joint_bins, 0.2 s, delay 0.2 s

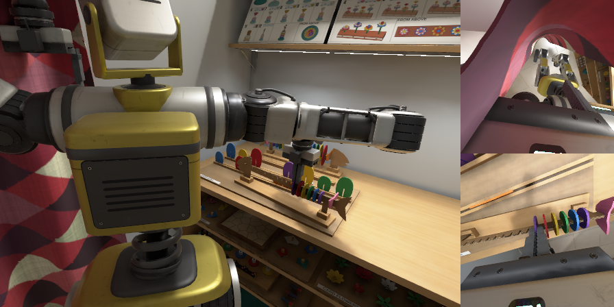R joints 97 111 -109 124 -99 80 71, 243 -455 118, 0 0 -100, -84 -55 0, 3. L joints 17 133 36 130 157 -94 52, 186 213 433, 0 0 -100, 0 -100 0, 110. Torso joints 441. Base. Camera -441 -54 520, 90 -21 -38, -21 -98 3

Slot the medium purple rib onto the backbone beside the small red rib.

128 128 128 128 128 128 128 42 128 128 128 128 128 128 128 255 128 128 128 128
